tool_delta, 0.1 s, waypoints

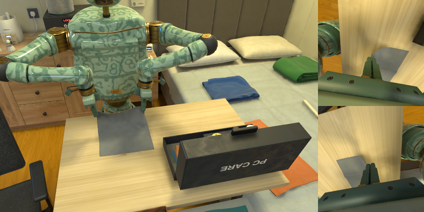R -293 699 887, 12 99 3, -22 0 98, 2. L -74 698 935, -10 99 -2, 19 0 -98, 2. Base. Camera 811, 0 59 81, 100 0 0

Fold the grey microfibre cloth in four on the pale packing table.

R501524515500500497498 L502476515500500502498 B500500500
